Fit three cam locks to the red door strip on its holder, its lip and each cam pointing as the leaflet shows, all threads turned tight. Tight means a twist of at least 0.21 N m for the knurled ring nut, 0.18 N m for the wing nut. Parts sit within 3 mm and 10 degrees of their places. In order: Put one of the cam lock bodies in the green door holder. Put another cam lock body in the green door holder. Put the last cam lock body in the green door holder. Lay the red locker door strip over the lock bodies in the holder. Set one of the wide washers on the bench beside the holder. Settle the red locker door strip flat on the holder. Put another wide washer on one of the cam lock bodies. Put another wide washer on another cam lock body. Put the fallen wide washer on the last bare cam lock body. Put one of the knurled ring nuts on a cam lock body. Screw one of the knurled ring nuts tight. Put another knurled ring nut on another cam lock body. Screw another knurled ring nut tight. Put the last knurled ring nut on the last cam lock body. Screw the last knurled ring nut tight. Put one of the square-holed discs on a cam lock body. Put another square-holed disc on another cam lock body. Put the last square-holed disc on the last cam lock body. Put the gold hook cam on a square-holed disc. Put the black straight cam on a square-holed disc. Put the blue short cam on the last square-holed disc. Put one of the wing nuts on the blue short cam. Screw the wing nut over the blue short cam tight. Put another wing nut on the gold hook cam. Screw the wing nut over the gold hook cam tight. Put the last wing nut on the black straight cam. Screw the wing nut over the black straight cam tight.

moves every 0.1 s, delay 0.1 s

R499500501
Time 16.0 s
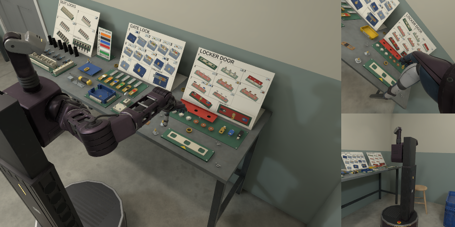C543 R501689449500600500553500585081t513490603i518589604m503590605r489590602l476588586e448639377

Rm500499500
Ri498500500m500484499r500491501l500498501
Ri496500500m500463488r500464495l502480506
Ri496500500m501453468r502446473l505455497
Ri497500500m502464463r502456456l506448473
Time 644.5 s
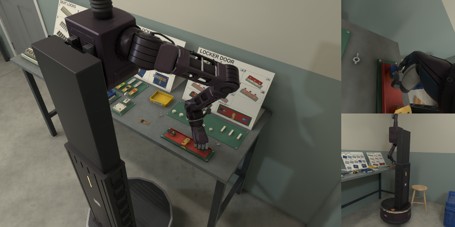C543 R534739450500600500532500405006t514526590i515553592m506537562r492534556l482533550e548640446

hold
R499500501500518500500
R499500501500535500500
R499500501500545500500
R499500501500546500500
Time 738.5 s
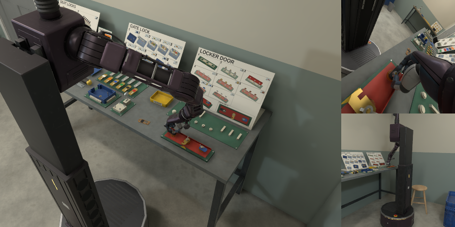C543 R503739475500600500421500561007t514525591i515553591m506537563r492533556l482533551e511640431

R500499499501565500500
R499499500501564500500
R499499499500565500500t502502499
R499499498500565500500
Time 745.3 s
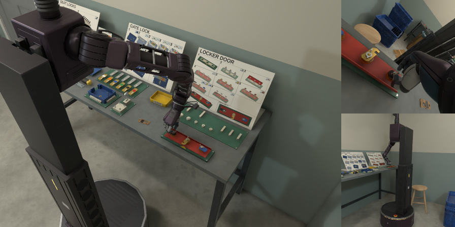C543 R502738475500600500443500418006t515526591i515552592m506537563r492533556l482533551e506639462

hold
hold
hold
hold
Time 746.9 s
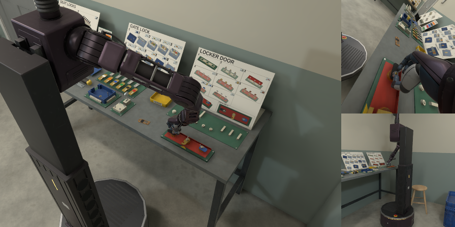C543 R503739475500600500454500589007t514525591i515553591m506537563r492533556l482533551e510639423

R499499499500564500500t502502499
R499499498500564500500e471525457
R499499498500565500500t503503499
R499498499501565499500
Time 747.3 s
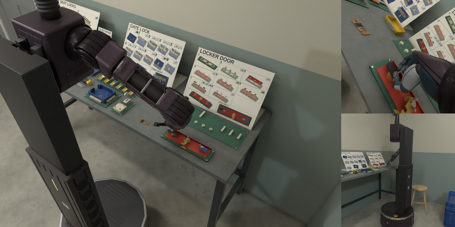C543 R504740475499600500540501592007t513525590i515553592m506537563r492533556l482533551e500647407

R498498499500561499500
R498499500500541499500t503502500
R498500501500514499500
R500500503500481500500e510488499
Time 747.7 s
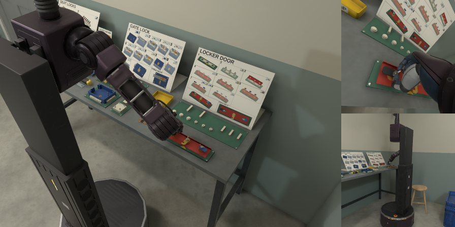C543 R503739474500600500581500559006t514527590i515553592m506537563r492533556l482533551e492656406

R500499503500455500500
R500497503500441500500
R499496502500437500500t501501499
R499495502501440500500t499500500
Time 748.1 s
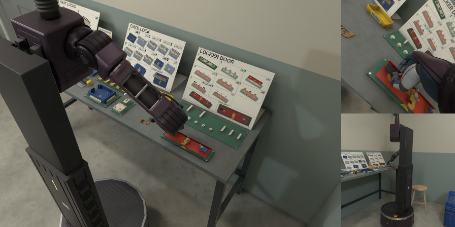C543 R503739475500600499526501597005t516527590i515553592m506537563r492533556l482533551e501645408

R500494502501445500500t499499500
R500494501500445501500t498499500e526475545
R500494500499441501500t499499500e518483547
R499496498498436500500e511492550
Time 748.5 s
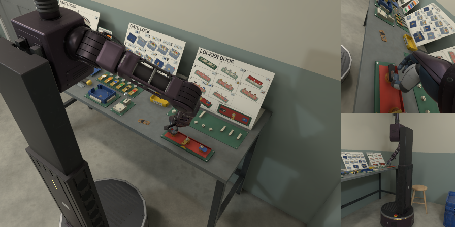C543 R503737476500600501451499587006t515526590i515553592m506537563r492533556l482533551e511636423

R499498499499435500500
R498499500499435500500
R498499500499435500500
R498499500499434499500
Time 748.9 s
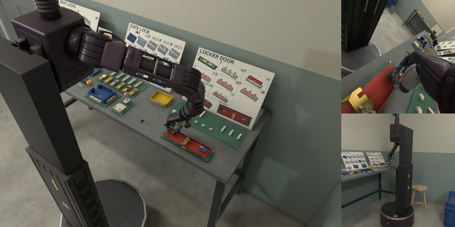C543 R502736475499600501400499506006t515526590i515553592m506537563r492533556l482533551e512637442

R499499500499435499500
R499500500499435499500e488506537
R498502499499436499500
R499504500499448499500
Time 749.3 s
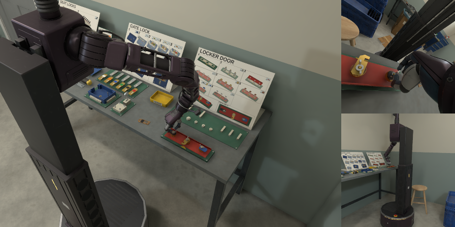C543 R502737474500600500431500427006t515526590i515553592m506537563r492533556l482533551e508638457

R499507501499470500500
R498507500
hold
hold
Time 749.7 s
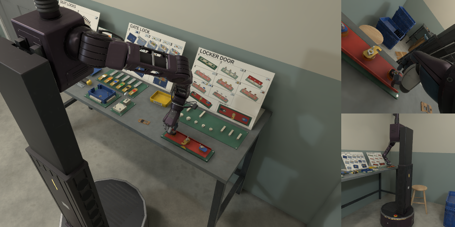C543 R502739474500600499444499417006t515526590i515553592m506537563r492533556l482533551e505640462

hold
hold
R499500501500524499500
R499500502500549499500
R501500501500563500500
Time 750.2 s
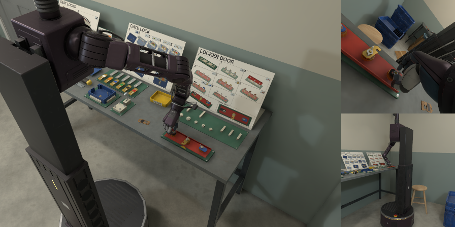C543 R502739475500600499429500430006t515526590i515553592m506537563r492533556l482533551e506641458

R501499500501564500500
R501499501501565500500
R500499501501565500500i500499499
R500500501500565500500
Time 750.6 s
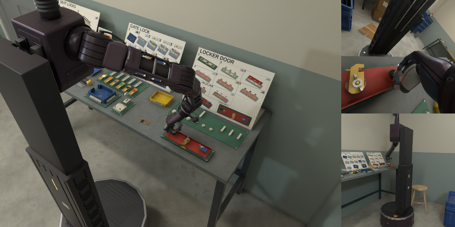C543 R502739475500600499400500510007t514526590i515553592m506537563r492533556l482533551e510641441

R501499500500564500500
R501499500501565500500
R500499499501566500500t501501500
R499499499501566500500
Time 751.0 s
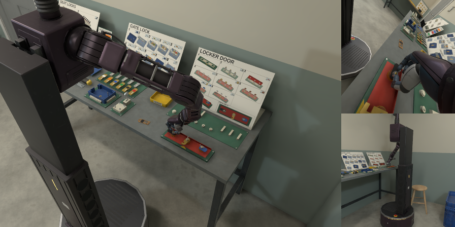C543 R503739476500600500444500583007t514525591i515553591m506537563r492533556l482533551e510639423

R499499499500565500500
R499499498500565500500t502502500
R499499498500564500500e471527471
R499499498500564499500t503503499
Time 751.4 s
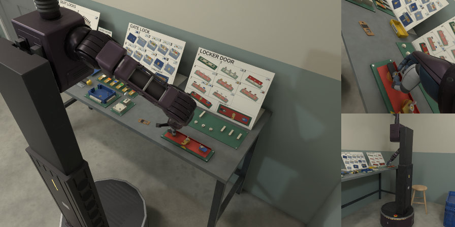C543 R504739475499600500529501596007t513525591i515553591m506537563r492533556l482533551e501646408

R498499500500561499500t503502499
R498500500500541499500
R498500501500514499500t503502499
R499500502500481499500
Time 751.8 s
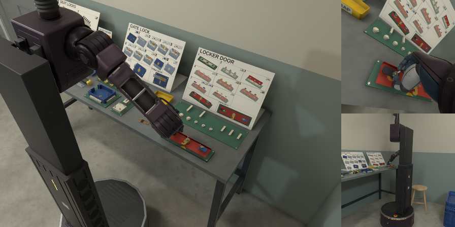C543 R504739474499600500583501556006t514526591i515553591m506537563r492533556l482533551e493655407

R499499503500456500500e520476499
R499498503500441500500
R499496502500437500500
R498495502500436501500t501501500
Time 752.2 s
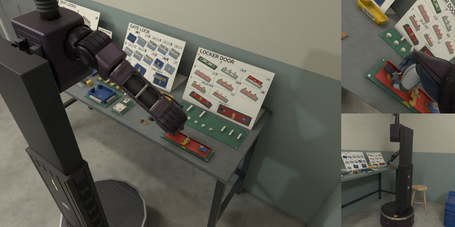C543 R503739475500600500536500593005t516527590i515553591m506537563r492533556l482533551e502645409

R499493502501438501500t499499500
R501493501500437500500e524477546
R500495500499436500500t498499500e514488546
R498498498498435500500e507497548
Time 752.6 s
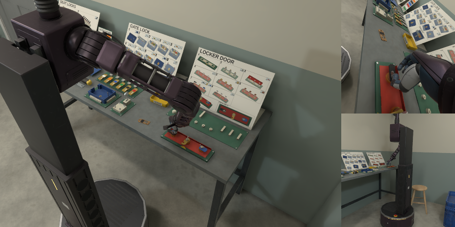C543 R503737476500600501452499588005t516526590i515553591m506537563r492533556l482533551e512636425

R498498499499435500500
R498499500499435500500
R499499501499435500500
R498500501499435499500
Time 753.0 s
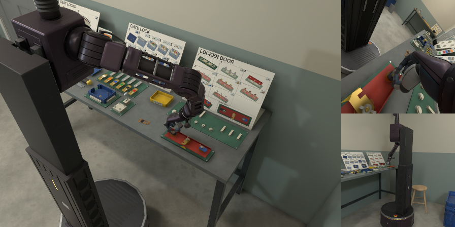C543 R502737475500600501402500518006t515526590i515553591m506537563r492533556l482533551e511638443

R498500500499436499500
R498501499499435499500
R499503499499439499500
R499505500499457499500
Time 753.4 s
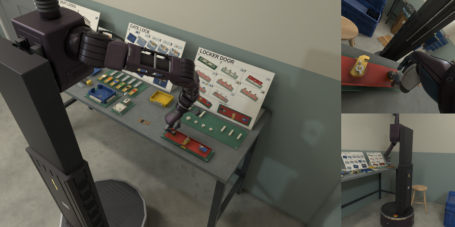C543 R502737475500600500423500436006t514526590i515553591m506537563r492533556l482533551e507638459

R498508501499479500500
R498506501500494500500
hold
hold
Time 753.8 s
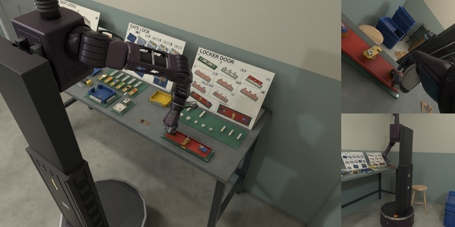C543 R502739475500600500444500417006t514526590i515553591m506537563r492533556l482533551e505640462

hold
R499500501500517500500
R499500501500535500500
R500500500500546500500
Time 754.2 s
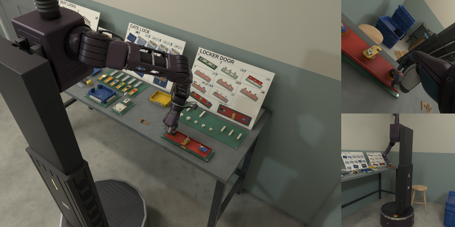C543 R502739475500600500433500426006t514526590i515553591m506537563r492533556l482533551e506641459

R500500500500546500500
R500499501500546500500
R499499501500545500500
R499499501500539500500i499500501
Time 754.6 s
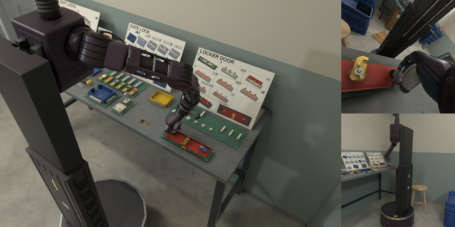C543 R503739475500600499402500480006t514526590i515553591m506537563r492533556l482533551e508641448

R500499501500532500500
R500500501500528500500t502500500
R500500501501527499500t502501500
R500500501501526499500
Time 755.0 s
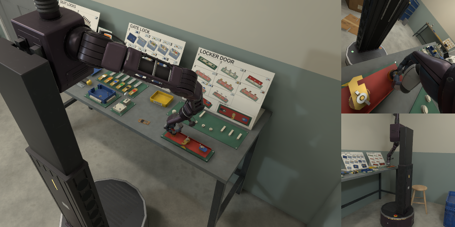C543 R503739475500600499403500525007t513525590i515553592m506537563r492533556l482533551e510640439

R500500501500526500500t503501500
R500500501500526500500
R500500501500527500500
R500500501500527500500t503502500
